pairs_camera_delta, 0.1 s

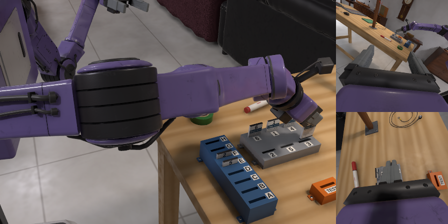R 321 12 760, 68 35 65, 37 60 -71, 3. L -110 -344 1130, 73 45 -50, -65 24 -72, 94. Camera 547, 1 -81 -58

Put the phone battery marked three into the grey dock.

R: position x=+0 y=+2 z=+2 grip=-3 | L: position x=+0 y=+0 z=+0 rotation rx=+0.0 ry=-0.1 rz=-0.1
